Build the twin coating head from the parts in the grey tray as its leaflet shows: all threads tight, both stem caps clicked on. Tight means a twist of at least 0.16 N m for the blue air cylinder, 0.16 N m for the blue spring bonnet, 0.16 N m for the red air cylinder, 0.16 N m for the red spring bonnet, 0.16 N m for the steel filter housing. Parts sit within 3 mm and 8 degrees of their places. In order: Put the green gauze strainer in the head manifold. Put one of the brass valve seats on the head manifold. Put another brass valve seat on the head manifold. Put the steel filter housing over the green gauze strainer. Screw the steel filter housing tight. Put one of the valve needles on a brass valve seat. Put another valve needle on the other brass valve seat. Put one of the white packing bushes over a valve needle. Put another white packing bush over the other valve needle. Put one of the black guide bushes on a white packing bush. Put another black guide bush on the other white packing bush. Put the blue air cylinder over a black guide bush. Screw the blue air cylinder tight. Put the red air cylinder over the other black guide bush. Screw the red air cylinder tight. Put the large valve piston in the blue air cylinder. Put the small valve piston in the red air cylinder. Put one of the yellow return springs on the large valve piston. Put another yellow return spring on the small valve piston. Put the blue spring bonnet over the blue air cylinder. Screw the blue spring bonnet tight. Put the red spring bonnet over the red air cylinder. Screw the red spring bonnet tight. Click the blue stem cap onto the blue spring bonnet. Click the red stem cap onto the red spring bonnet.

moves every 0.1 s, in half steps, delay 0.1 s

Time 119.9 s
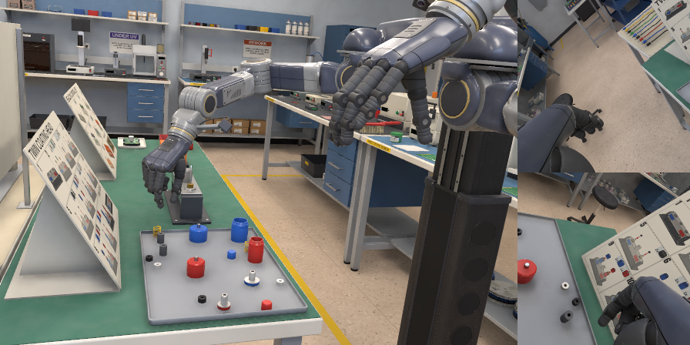C515 R456586494500600500449500414014t515527624i515567626m507544574r490540566l479539559e501520586 L538521388500600500597500526096t515512623i521394624m504394625r487393622l472396602e622518378

R505548410498478502500e474540421
R505550420498482500500e481538422
R504544440498486500500
R502532463498492502500
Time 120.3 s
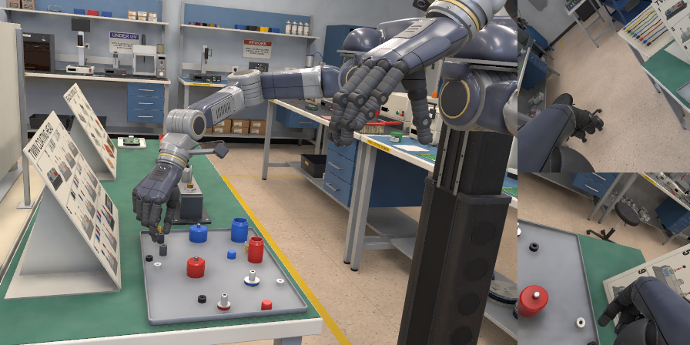C515 R457596474501600500463501407014t515527624i515567626m507544574r490540566l479539559e495528569 L538521388500600500597500526096t515512623i521394624m504394625r487393622l472396602e622518378

R501518484
R502506498
R503500504500500500500
hold
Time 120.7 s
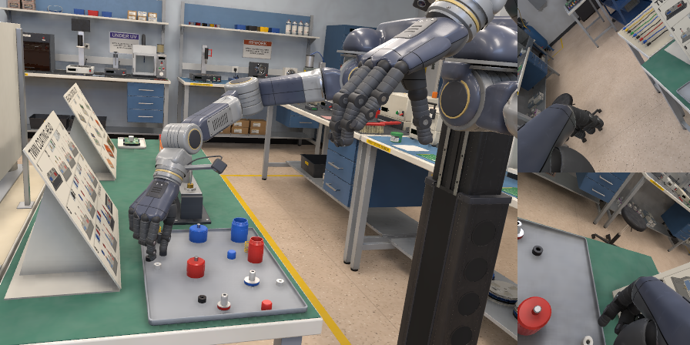C515 R457601468500600500466500406014t515527624i515567626m507544574r490540566l479539559e495532563 L538521388500600500597500526096t515512623i521394624m504394625r487393622l472396602e622518378

hold
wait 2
R501498504
hold
hold
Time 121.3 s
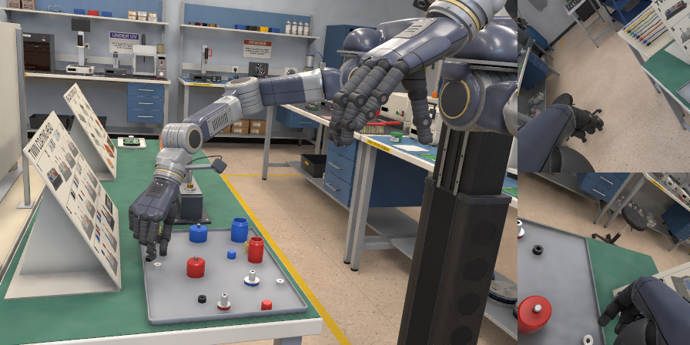C515 R457601469500600500466500406014t515527624i515567626m507544574r490540566l479539559e495532563 L538521388500600500597500526096t515512623i521394624m504394625r487393622l472396602e622518378

hold
R500508502
R500516502
R503524504
R503528504
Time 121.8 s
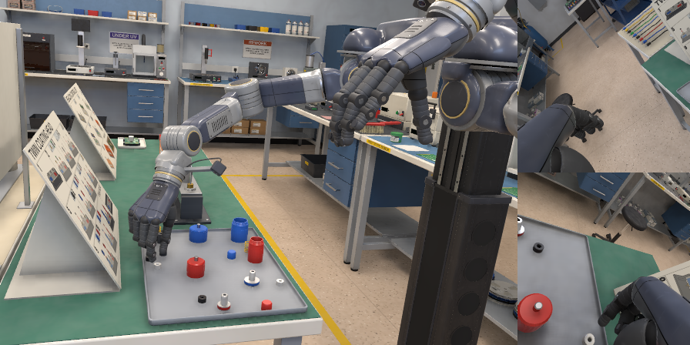C515 R457603469500600500466500406014t515527624i515567626m507544574r490540566l479539559e495533563 L538521388500600500597500526096t515512623i521394624m504394625r487393622l472396602e622518378

R502524502
R500514502
hold
R503502504
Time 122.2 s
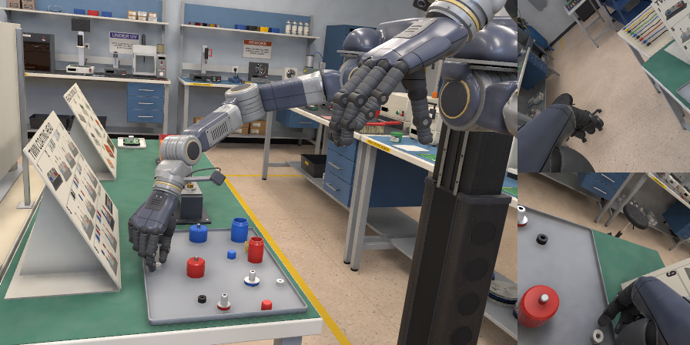C515 R457608469500600500466500406014t515527624i516566625m507544574r490540566l479539559e496536562 L538521388500600500597500526096t515512623i521394624m504394625r487393622l472396602e622518378

Rt500504500i500496500
Ri500495500
Rt500504500i500495500
Rt500503501i500494500
